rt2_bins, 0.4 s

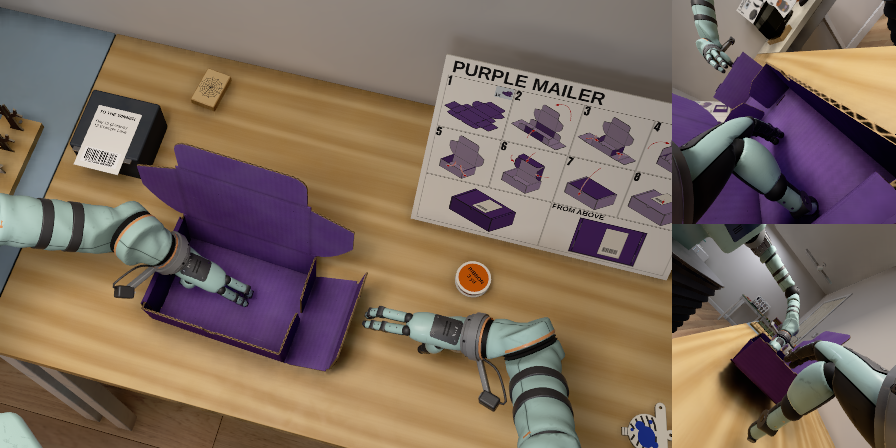R 494 -260 105, 0 53 -85, 0 85 53, 81, tips 13 -10 103, 18 89 104, 4 90 105. L 498 37 13, 8 -2 -100, -4 100 -2, 81, tips 13 9 103, 18 -89 104, 4 -89 105. Base. Camera 132 -304 1346, 37 14 -92, 32 -95 -1

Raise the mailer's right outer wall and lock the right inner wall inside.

0 129 144 104 128 128 128 71 128 139 128 128 114 129 128 116 128 128 128 128 128 128 128 31 128 128 128 128 128 128 128 128 128 128 128 128
